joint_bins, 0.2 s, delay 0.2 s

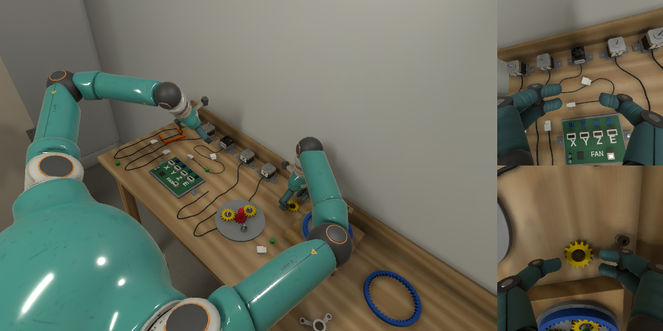R joints 110 39 -68 64 85 -92 56, 633 -90 24, 1 0 -100, 99 -13 1, 50, tips 0 -34 131, 12 33 132, -12 33 132. L joints 101 89 -58 123 -108 79 -42, 557 275 145, 55 4 -83, -19 -97 -17, 49, tips 0 34 130, 12 -32 131, -12 -32 131. Torso joints 366. Base. Camera 11 -365 782, 58 45 -68, 67 -73 9

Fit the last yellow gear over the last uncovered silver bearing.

125 127 128 128 126 130 128 100 128 128 128 128 128 128 128 128 128 128 128 128 128 128 128 128 101 128 128 128 128 128 128 128 128 128 128 128 128 128
